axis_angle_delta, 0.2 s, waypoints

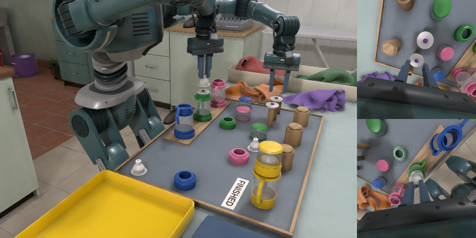R 293 59 980, 0 -1 -100, -61 -79 1, 14. L 516 179 927, 0 0 -100, -99 -15 0, 32. Base. Camera 692 -854 1291, -43 79 -43, 88 48 0

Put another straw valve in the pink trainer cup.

right position: -0.1 0.0 -1.5; rotation: 0.01 0.00 1.00 0.5; gripper: 0.8
left position: 0.0 0.0 -1.4; rotation: 0.67 0.74 -0.01 0.1
base: 0.0 0.0 0.0
